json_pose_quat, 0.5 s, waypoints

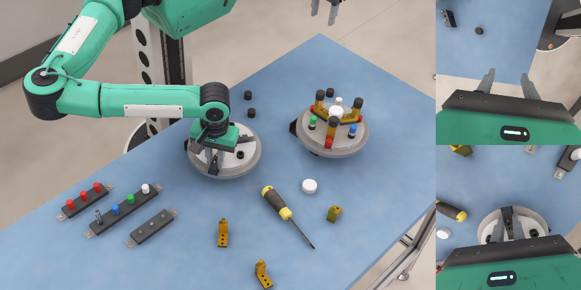R 539 -316 90, -1 1 -100, -85 -52 0, 18. L 394 238 198, 0 0 -100, -100 0 0, 56. Base. Camera 1193 -872 1116, -50 43 -75, 66 75 0
{"right": {"position": [0.539, -0.316, 0.090], "rotation": [0.001, -0.873, 0.488, 0.004], "gripper": 0.018}, "left": {"position": [0.394, 0.238, 0.198], "rotation": [0.001, -0.708, 0.706, -0.001], "gripper": 0.056}, "base": [0.000, 0.000, 0.000]}

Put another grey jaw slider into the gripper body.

{"right": {"position": [0.532, -0.305, 0.090], "rotation": [0.003, -0.873, 0.488, 0.007], "gripper": 0.000}}
